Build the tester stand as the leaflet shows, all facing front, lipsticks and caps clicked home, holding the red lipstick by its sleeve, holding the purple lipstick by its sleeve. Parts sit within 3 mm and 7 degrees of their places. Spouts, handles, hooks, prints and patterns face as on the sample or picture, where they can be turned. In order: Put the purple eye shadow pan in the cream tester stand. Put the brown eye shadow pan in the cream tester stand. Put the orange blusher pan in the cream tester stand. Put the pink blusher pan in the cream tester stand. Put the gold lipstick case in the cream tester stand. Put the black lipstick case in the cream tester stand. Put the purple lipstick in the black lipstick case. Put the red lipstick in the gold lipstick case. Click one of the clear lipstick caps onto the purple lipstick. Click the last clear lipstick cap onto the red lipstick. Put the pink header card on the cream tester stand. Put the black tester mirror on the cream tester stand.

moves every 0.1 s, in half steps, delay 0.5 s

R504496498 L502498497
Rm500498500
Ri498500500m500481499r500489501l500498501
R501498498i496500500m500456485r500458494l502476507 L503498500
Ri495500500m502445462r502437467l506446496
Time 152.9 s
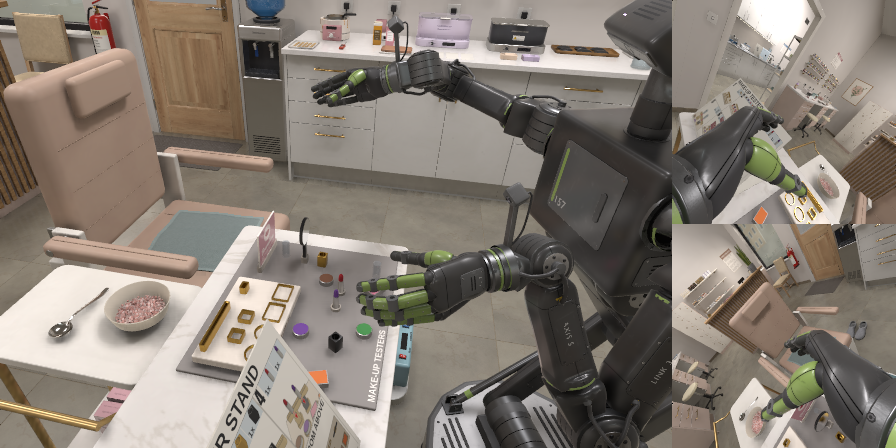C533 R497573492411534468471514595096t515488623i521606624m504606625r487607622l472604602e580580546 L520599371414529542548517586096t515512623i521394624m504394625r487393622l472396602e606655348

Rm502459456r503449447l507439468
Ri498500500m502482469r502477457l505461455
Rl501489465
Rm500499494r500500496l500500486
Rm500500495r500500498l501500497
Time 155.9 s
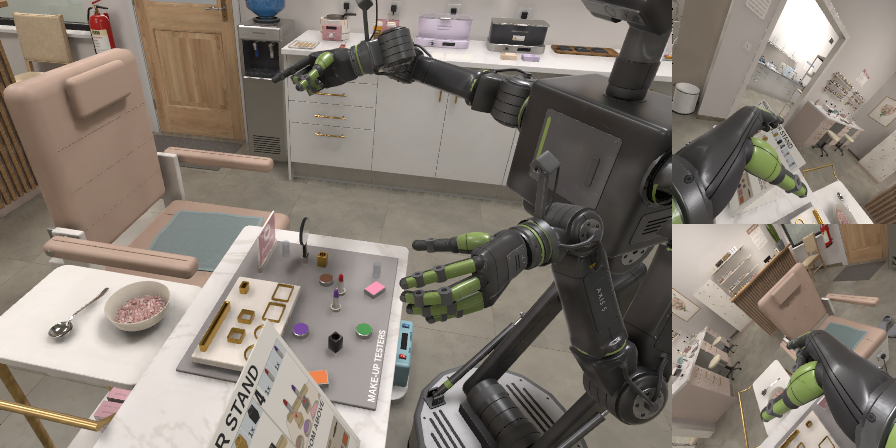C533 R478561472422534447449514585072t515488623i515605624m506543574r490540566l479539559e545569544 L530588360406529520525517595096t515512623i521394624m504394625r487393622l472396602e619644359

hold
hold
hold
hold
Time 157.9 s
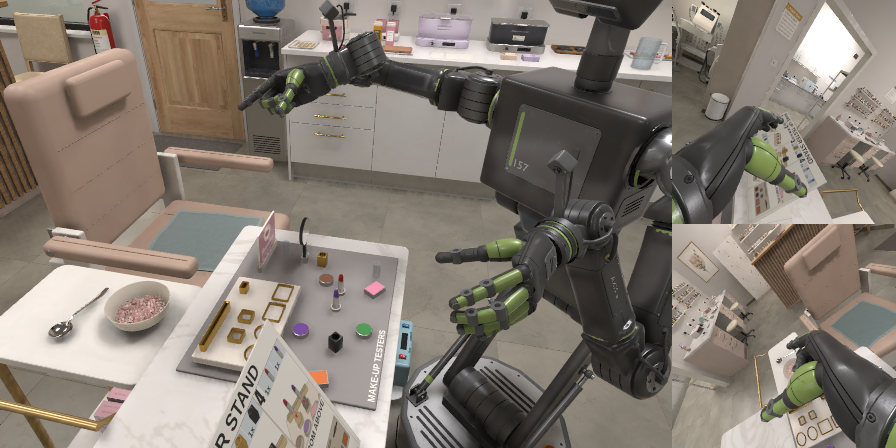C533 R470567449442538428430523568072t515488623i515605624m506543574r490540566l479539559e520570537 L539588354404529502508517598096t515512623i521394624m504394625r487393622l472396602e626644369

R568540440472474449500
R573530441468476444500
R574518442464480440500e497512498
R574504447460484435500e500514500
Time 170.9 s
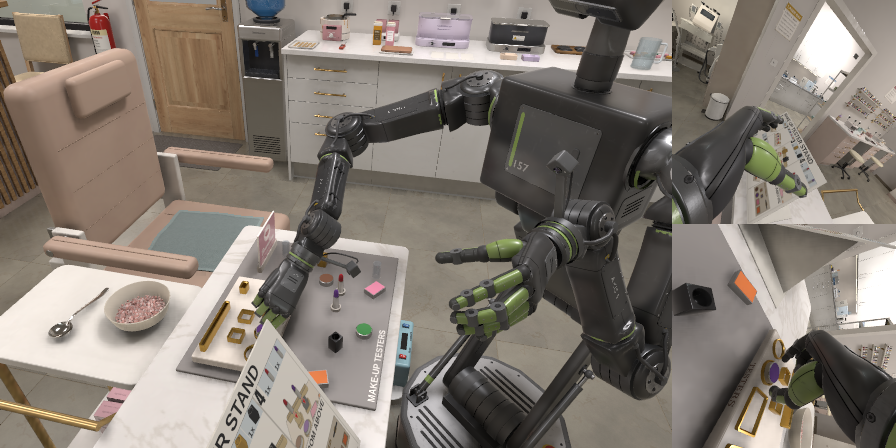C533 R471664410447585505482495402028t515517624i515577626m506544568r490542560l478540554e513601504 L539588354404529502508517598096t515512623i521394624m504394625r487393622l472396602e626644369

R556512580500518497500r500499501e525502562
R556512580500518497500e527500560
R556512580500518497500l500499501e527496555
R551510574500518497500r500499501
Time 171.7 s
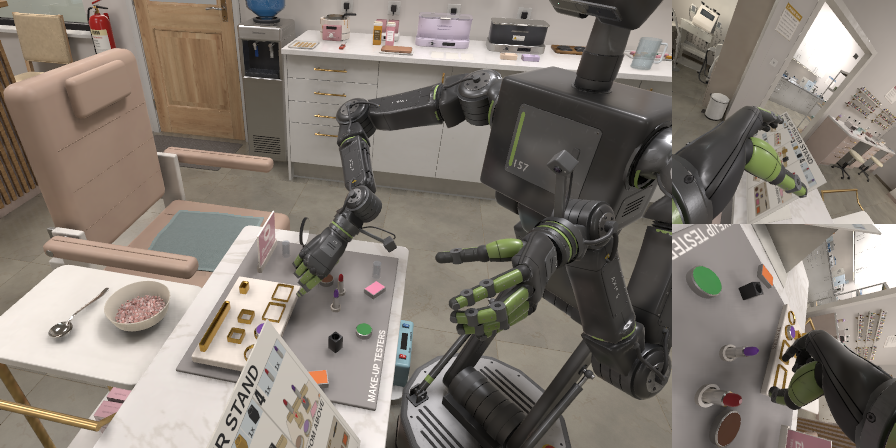C533 R491665441453587515459494409029t515516624i515578625m506543574r490541565l479540558e520601530 L539588354404529502508517598096t515512623i521394624m504394625r487393622l472396602e626644369

R505498503
hold
hold
R501508498500502500500
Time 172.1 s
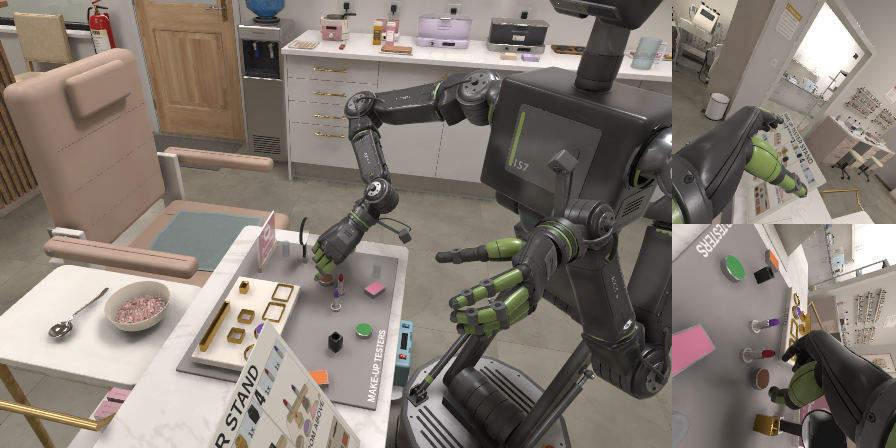C533 R500667455456588520449494414029t515516624i515578625m506543574r490540566l478539559e526600539 L539588354404529502508517598096t515512623i521394624m504394625r487393622l472396602e626644369

R500518497503502500500
R500524497
R500524500
R502522501
R503514500
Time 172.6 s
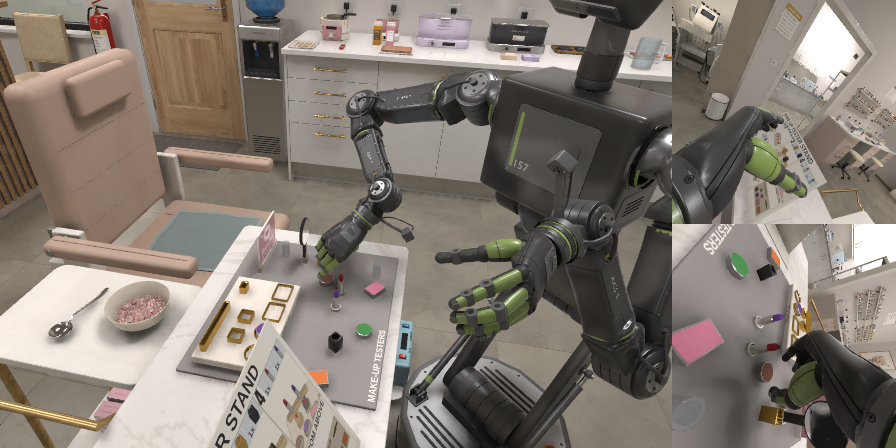C533 R501668457456588520448494415029t515516624i515578625m506543574r490540566l478539559e526599540 L539588354404530502508517598096t515512623i521394624m504394625r487393622l472396602e626644369

R503506500
hold
hold
Rt500505500i500495500
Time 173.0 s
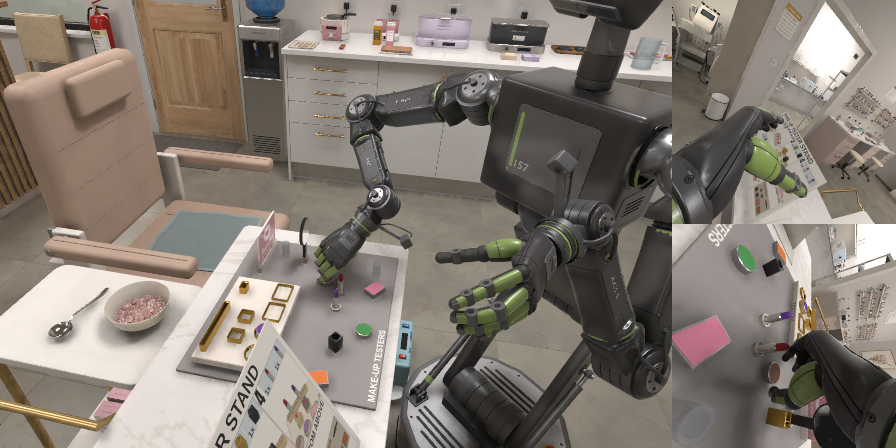C533 R501673457457588522447495415029t515516624i515578625m506543574r490540566l478539559e526602539 L539588354404529502508517598096t515512623i521394624m504394625r487393622l472396602e626644369

hold
Ri500494500
Rt500504500i500495500
Rt500501500i500498500
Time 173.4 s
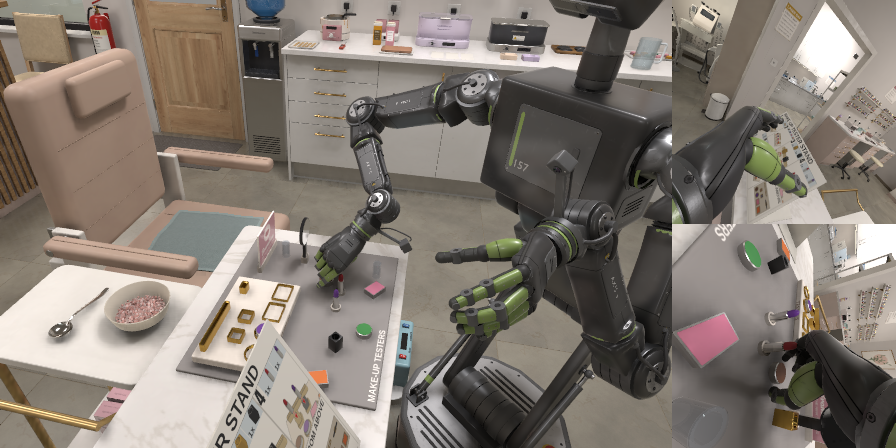C533 R501675457457588522447495415029t515516624i515578625m506543574r490540566l478539559e526603538 L539588354404529502508517598096t515512623i521394624m504394625r487393622l472396602e626644369

Rt500510499i501489498m500500499r500500499l501500499
Rt502520495i503480494m500500497r500500497l501500497
Rt502524493i503476492
Rt501519495i502481495m500500497r500500497
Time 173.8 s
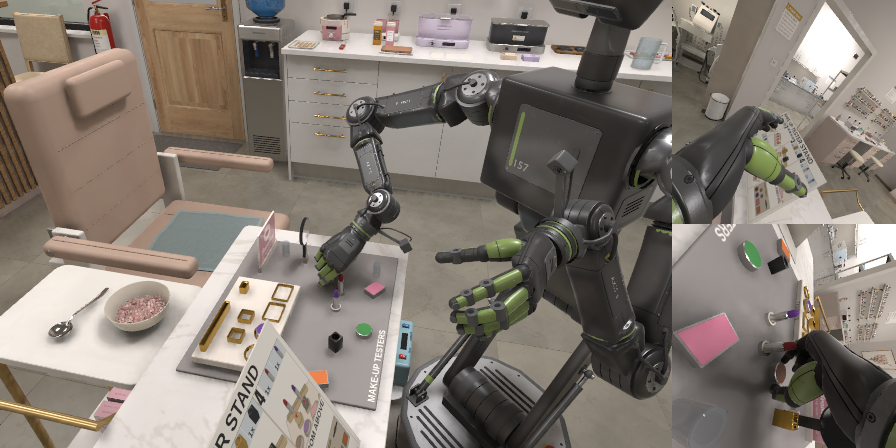C533 R501675457457588522447495415022t515521624i515572626m506543574r490540566l478539559e526603538 L539588354404529502508517598096t515512623i521394624m504394625r487393622l472396602e626644369

Rt501517496i502483496m500500497r500500497l501501498
Rt501515497i502485497m500500497l501501498
Rt501511497i502488497m500500497r500500497l500501498
Rt500508498i501491498m500500497r500500497l500500498
R501496498t500505499i501494499m500500497l500500498
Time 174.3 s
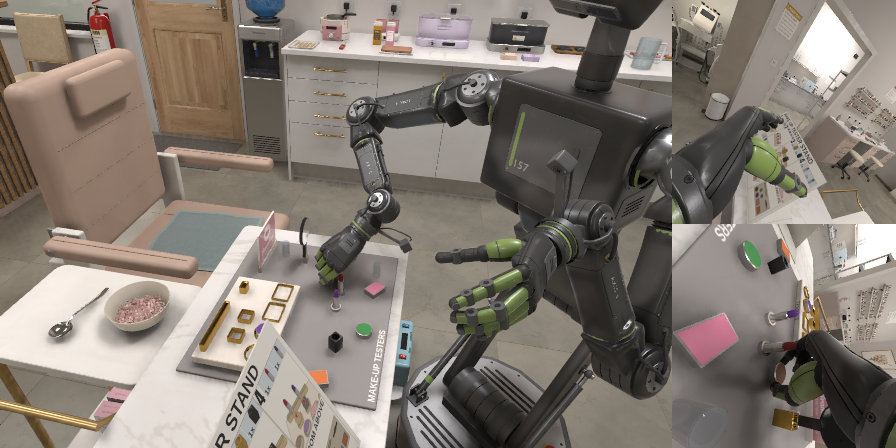C533 R501675457457588522447495415017t515524624i515569625m506543571r490540564l479539557e526603538 L539588354404529502508517598096t515512623i521394624m504394625r487393622l472396602e626644369

R501484498t500504499i501496499m500501498r500501499l500501499
R499470492m500501500l500500501
R485470470500502500500t500503499i500497499m500500502r500501501
R468476441500506500500t500507499i500494499e472510449
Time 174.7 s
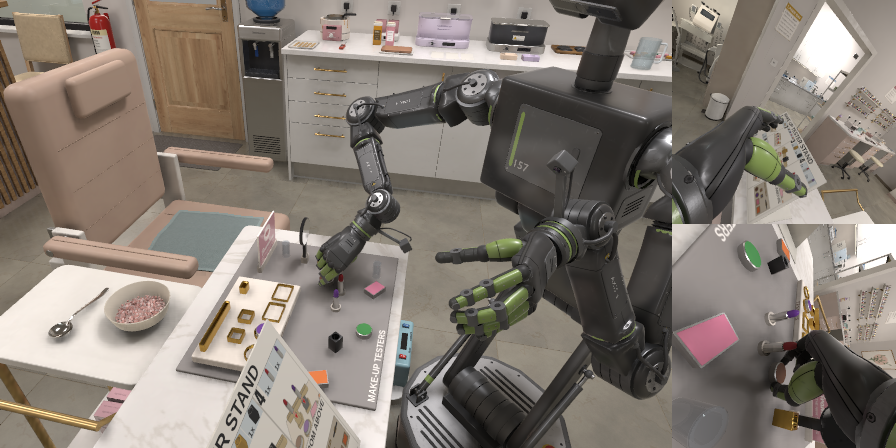C533 R501675457457588522447495415018t515523624i515569625m506544567r490540560l479540554e526603538 L539588354404529502508517598096t515512623i521394624m504394625r487393622l472396602e626644369

R456480420500506500500t501512498i501489498m500500501e465516427
R451480412502506501500t501517497i502483496m500500499r499501499l500501499e468520417
R451480410500508500500m500501498r499501498l500501498e471518412
R451478410500508500500t501512498i502487497m500500497r500501497e475512410
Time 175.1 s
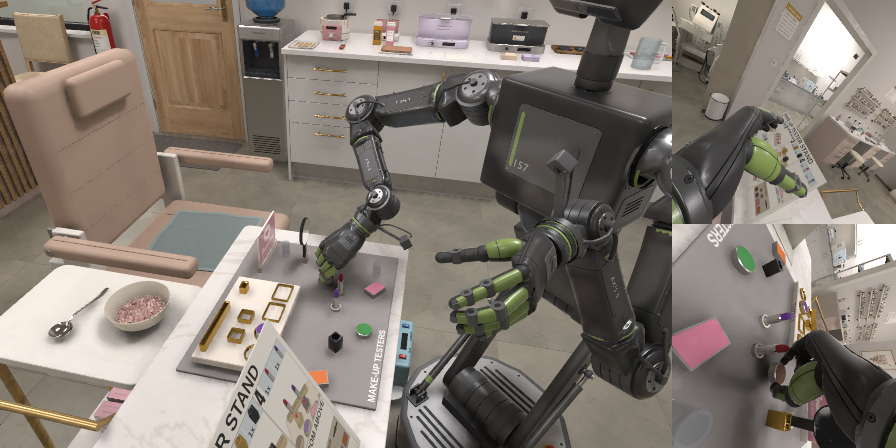C533 R500671455457588522447495415020t515522624i515569625m506544565r490541559l479541553e526602538 L539588354404529502508517598096t515512623i521394624m504394625r487393622l472396602e626644369

R451478410499506502500t500509498i501490498m500501498l500501498e479506407
R451478410499506502500t500507499i501493499
R451478410499508502500t500505499i501495499
R451480410500508503500t500504499i501496499m500499502r500500501l501499502
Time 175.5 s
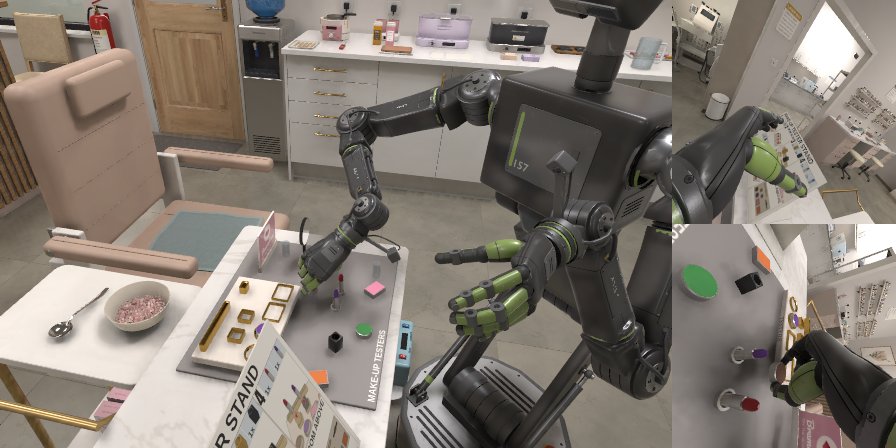C533 R490668438458588524443496418018t515524624i515569625m506544566r490542559l478541553e520605524 L539588354405530502507517598096t515512623i521394624m504394625r487393622l472396602e626644369

R450480411500506503500t500503499m500499503r500499503
R452482415499506502500t500502499i500497499m500499504r500499504l501498503
R462496432t500504499i500496499m500500503l500499503e509490416
R474516453499502502500t500509499i501492499m500500501l500500501
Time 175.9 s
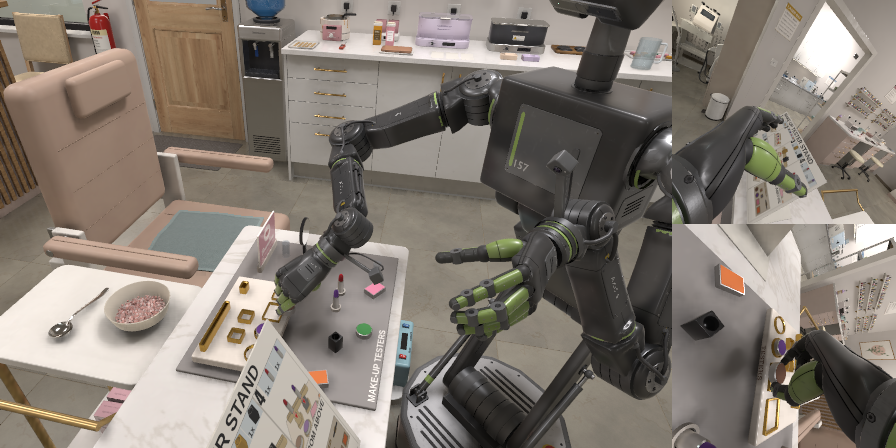C533 R479663419460588526439496421019t515523624i515569626m506545564r490542557l478542551e515607505 L539588354404529502507517598096t515512623i521394624m504394625r487393622l472396602e626644369

R486526478499502502500t501513497i502487497m500500499r500500499l500501499
R498530496t501517496i502483495m500500497r500501497l500501498
R499518504t501514497i502486496l500501498
R500506503t501511498i502489498m500500497r499501497l500501498
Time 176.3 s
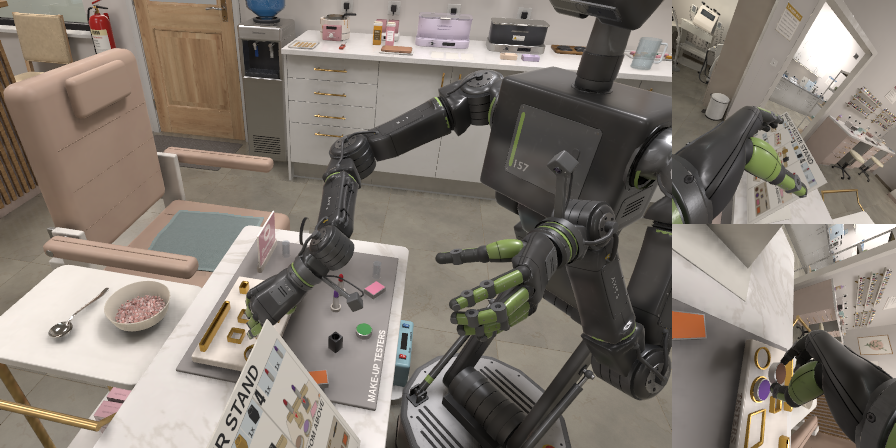C533 R469660400461588529435496424020t515522624i515570625m506544567r490541560l479540554e515606483 L539588354404529502507517598096t515512623i521394624m504394625r487393622l472396602e626644369

Rt501510498i502490498m500501498
Rt501509498i501491498l500500499
Rt500507499i500493498
R503500502t500506499i500493499
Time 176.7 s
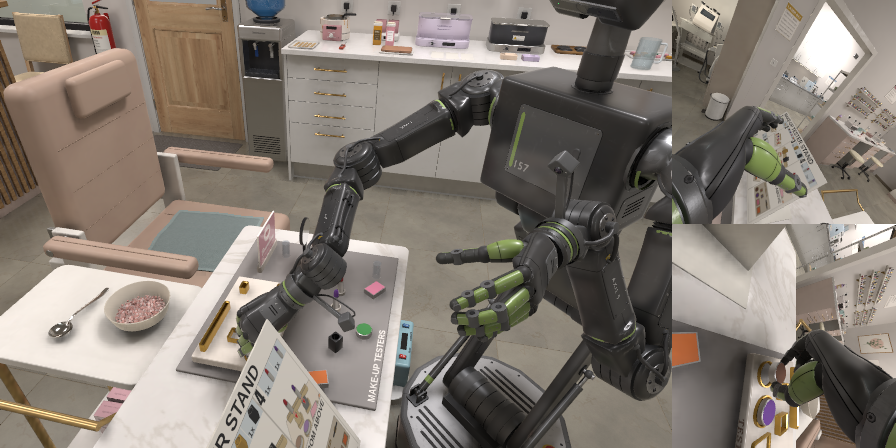C533 R466666396461587529434496425018t515524624i515569625m506544566r490542559l478541553e518607474 L539588354404529502508517598096t515512623i521394624m504394625r487393622l472396602e626644369

R505502503i500494499m500500501r500500501l501500501
R507504505t501507499i501493499
R505506503500500503500t501506499i501494499
R503508502t500505499i501495499m500500501r500500501l500499501
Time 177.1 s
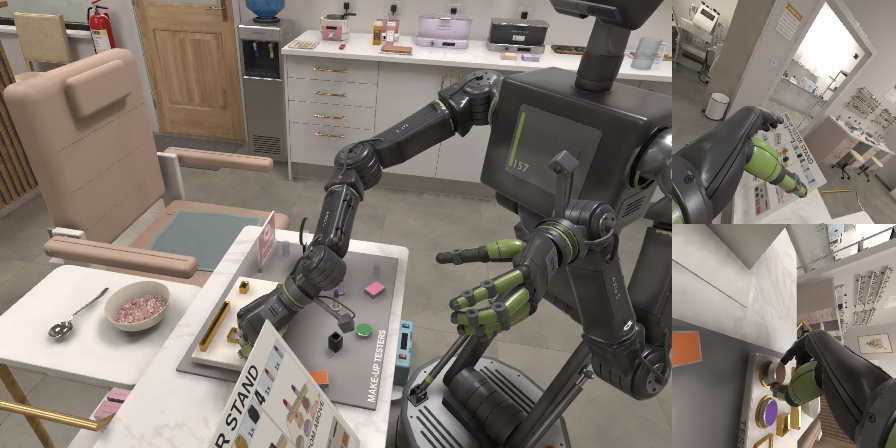C533 R466666396461587529434495425019t515523624i516569625m506545563r490542557l478542552e518608474 L539588354404529502508517598096t515512623i521394624m504394625r487393622l472396602e626644369

R503510500t500503499i500497499
R502506501t500501500i500499500l501500500
Rt500499500i500501500m500500499r500500499l500501499
Rt500497500i500503500
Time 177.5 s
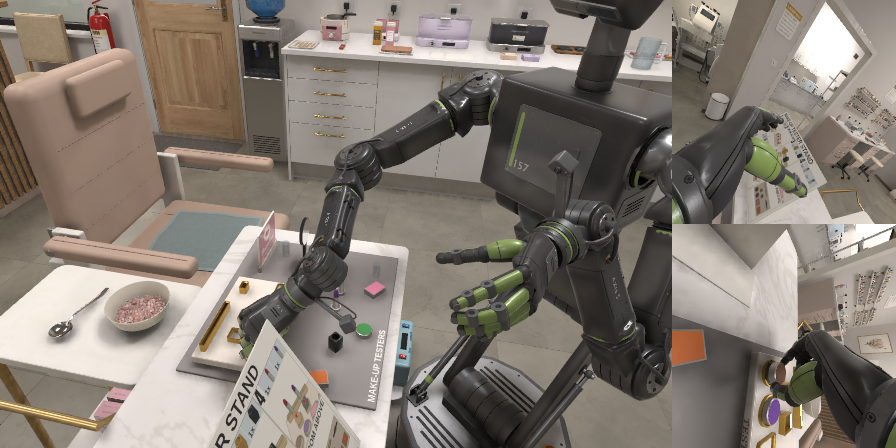C533 R466667396461587529434495425019t515523624i515569626m506545564r490542557l478542552e518608474 L539588354404529502508517598096t515512623i521394624m504394625r487393622l472396602e626644369

Rt500496500i500504500
hold
hold
Ri500501500m500499505r500499504l500500501
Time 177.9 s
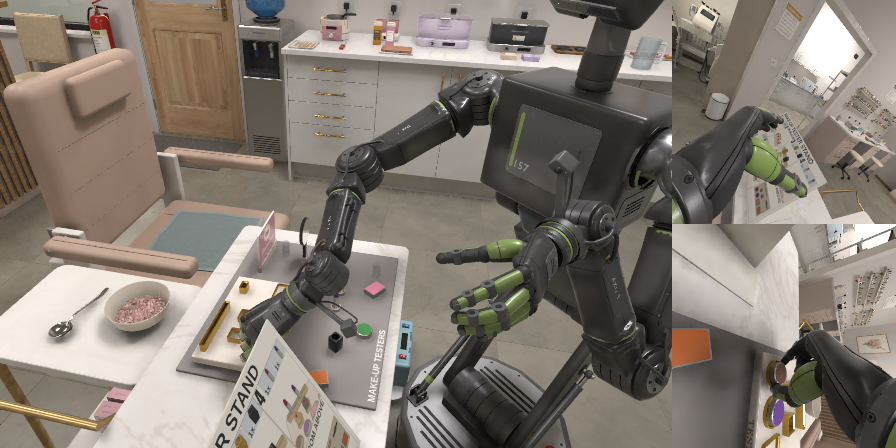C533 R467669396460587529434495425020t515522624i515570626m506545565r490542558l478541553e519609474 L540588354404529502508517598096t515512623i521394624m504394625r487393622l472396602e626644369

Rm500499507l501497503
Rm500499507l501499503
Rm500500505r500500502l501497504
Rm500500503r500500502
Rm500500502r500500502l501499503
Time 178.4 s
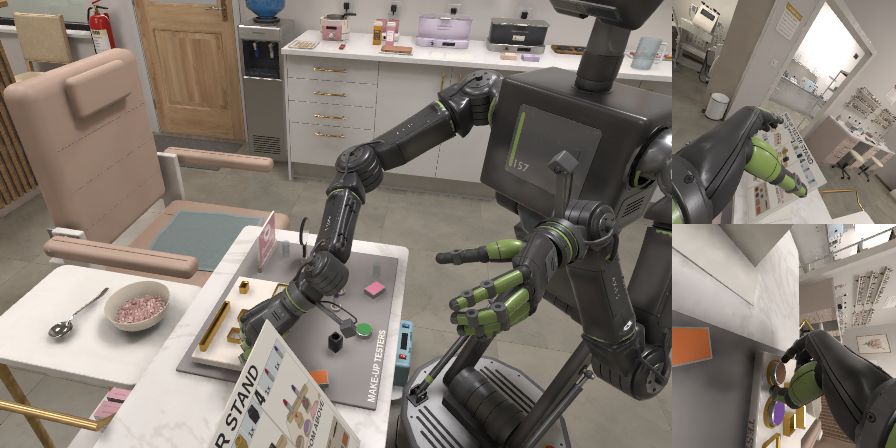C533 R466669396460587529434495425026t515519624i515574626m506545564r490542557l478542552e519609474 L539588354404529502508517598096t515512623i521394624m504394625r487393622l472396602e626644369

R502496501r500500502
R502484501m500500501r500500502
R504472501498502499500t500494500i500506500l500500501
R514472498495508497500r500499501l500500501
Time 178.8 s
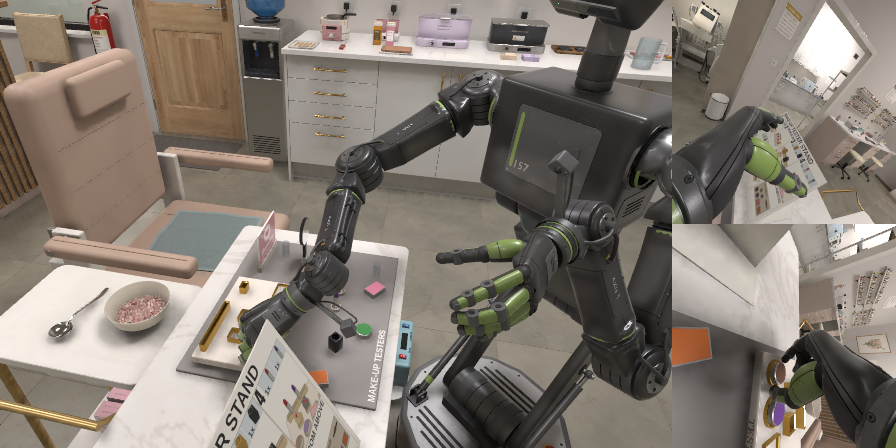C533 R466669396460587529434495425026t515518624i515575626m506543572r490541562l478540555e519609474 L539588354404529502508517598096t515512623i521394624m504394625r487393622l472396602e626644369

R525482493492516497500i500505500r500499501
R536492486489524495500
R546500483486528492500r500500501
R549502483484532491500
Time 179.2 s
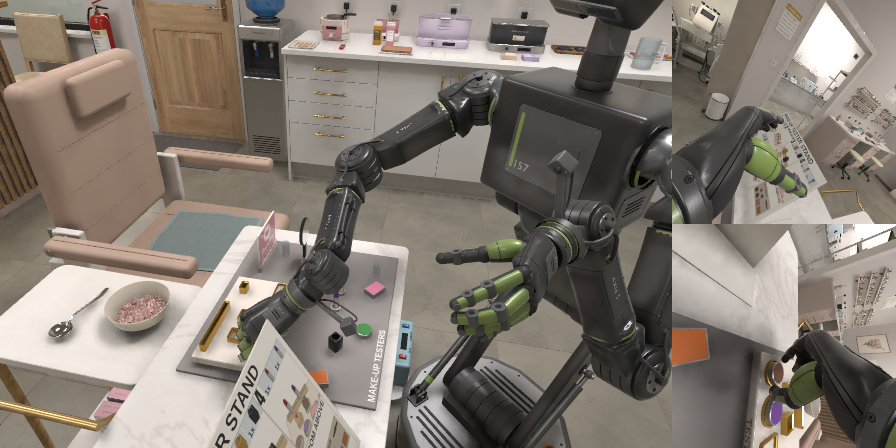C533 R466667396460587529434495425026t515518624i515575626m506543574r490541564l479539558e519609474 L539588354404529502508517598096t515512623i521394624m504394625r487393622l472396602e626644369

R547502484483532493500e517512473
R547504484483532493500e517510473
R547504484484532491500
R549502483484532491500
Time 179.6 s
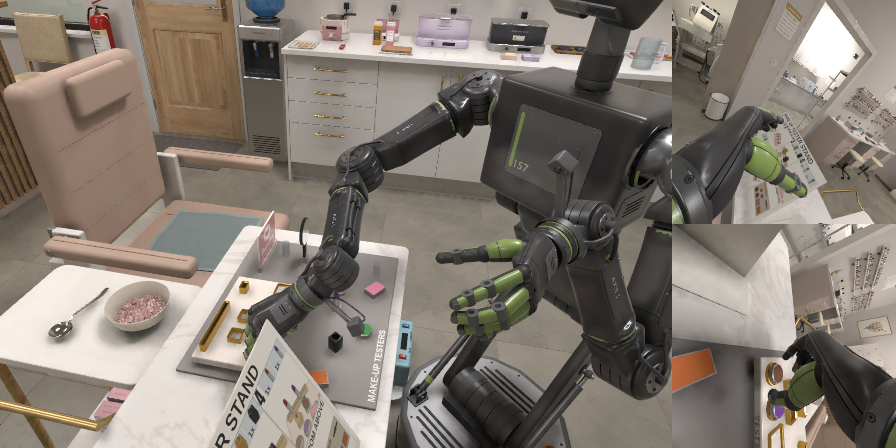C533 R473665394467590528424492435035t515513624i515581626m506543574r490540566l479539559e519609473 L539588354404529502508517598096t515512623i521394624m504394625r487393622l472396602e626644369

R547502484484532491500
R545504488486530492500
R540502489487526494500
R530502492489520495500
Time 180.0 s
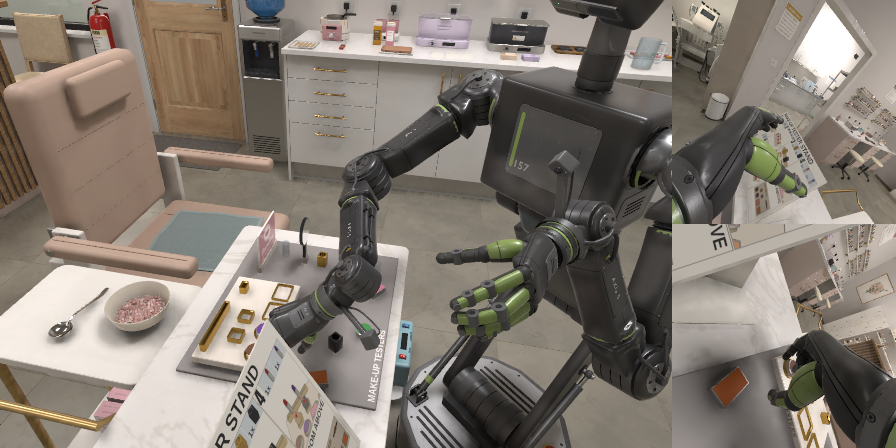C533 R483666390479595522411491456035t515512624i515581626m506543574r490540566l479539559e523612468 L539588354404529502508517598096t515512623i521394624m504394625r487393622l472396602e626644369

R521500495492514497500
hold
R504498501
hold
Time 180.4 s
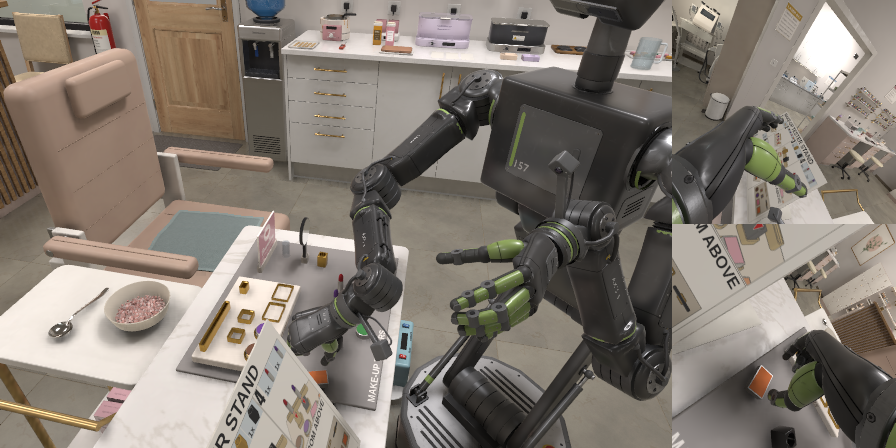C533 R493667386489598515403493479035t515512624i515581626m506543574r490540566l479539559e527616463 L540588354404529502508517598096t515512623i521394624m504394625r487393622l472396602e626644369

hold
hold
hold
R499498504
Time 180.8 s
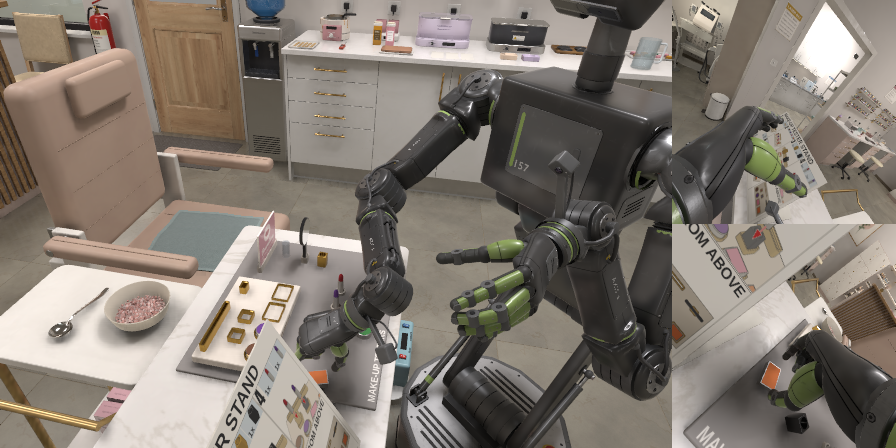C533 R497668384493599511401494488035t515512624i515581626m506543574r490540566l479539559e530617460 L539588354404529502508517598096t515512623i521394624m504394625r487393622l472396602e626644369

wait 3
R500514503498500499500
R499530502
R500532500498502499500
R502524501
R500512503500500500500
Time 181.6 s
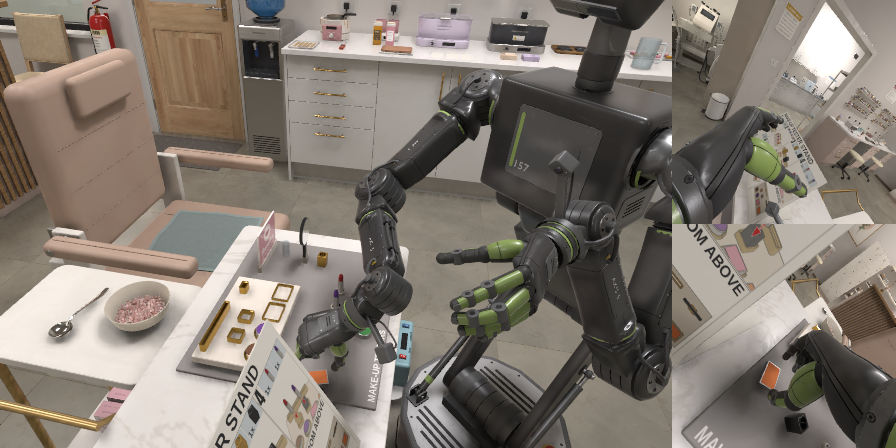C533 R497668385492599511401494487035t515512624i515581626m506543574r490540566l479539559e530617461 L539588354404529502508517598096t515512623i521394624m504394625r487393622l472396602e626644369

hold
hold
Rt500506500i500495500
hold
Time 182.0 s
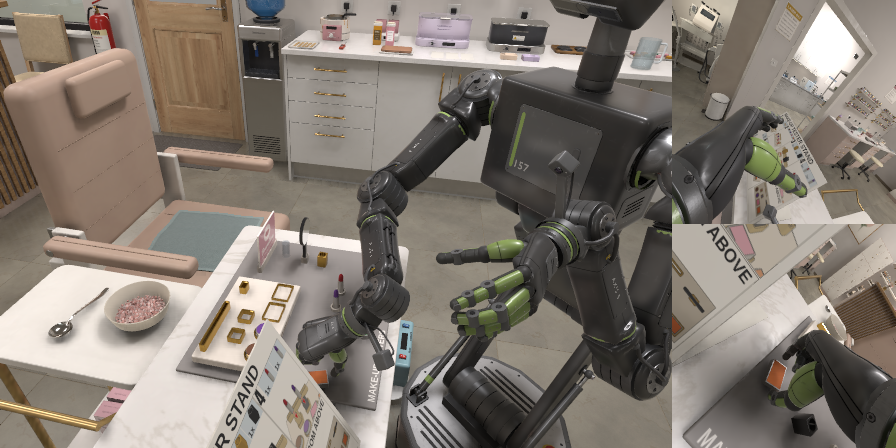C533 R497673385494599511401495488035t515512624i515581626m506543574r490540566l479539559e531619460 L539588354404529502508517598096t515512623i521394624m504394625r487393622l472396602e626644369

R502498501i500495500
Rt500504500i500496500
Rt501509499i501490498m500500499r500500499
Rt502521496i503478495m500500497r500500497l500501498
